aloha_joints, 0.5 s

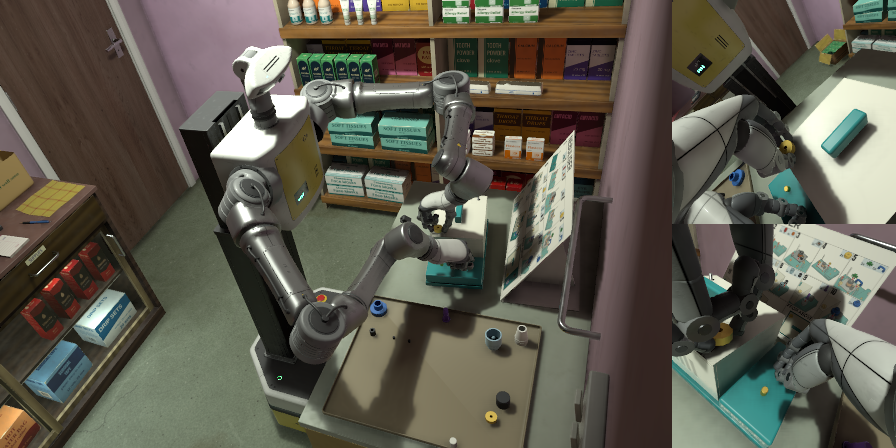R joints 56 52 -79 127 23 -55 87, 551 -32 59, -2 30 -95, 93 36 9, 0, tips 18 48 132, 25 58 134, 7 57 131, -11 45 63. L joints 84 34 -73 100 125 -98 -105, 492 32 128, 0 -2 -100, 99 -15 0, 17, tips 16 -34 134, 26 -67 135, 7 -67 134, -11 -44 66. Torso joints 658. Base. Camera 831 -1061 1168, -39 65 -65, 91 37 -18
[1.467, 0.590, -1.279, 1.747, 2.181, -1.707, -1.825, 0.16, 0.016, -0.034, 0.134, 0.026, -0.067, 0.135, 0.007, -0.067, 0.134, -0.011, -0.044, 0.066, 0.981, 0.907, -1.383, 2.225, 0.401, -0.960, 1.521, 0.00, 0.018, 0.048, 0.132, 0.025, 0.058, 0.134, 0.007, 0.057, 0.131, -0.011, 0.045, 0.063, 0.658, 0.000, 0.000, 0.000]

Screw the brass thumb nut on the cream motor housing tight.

[1.447, 0.664, -1.290, 1.777, 2.206, -1.521, -1.584, 0.20, 0.016, -0.033, 0.134, 0.026, -0.070, 0.135, 0.007, -0.070, 0.135, -0.011, -0.044, 0.068, 0.966, 0.900, -1.403, 2.205, 0.390, -0.944, 1.527, 0.07, 0.016, 0.037, 0.135, 0.025, 0.061, 0.136, 0.007, 0.061, 0.135, -0.011, 0.044, 0.069, 0.664, 0.000, 0.000, 0.000]
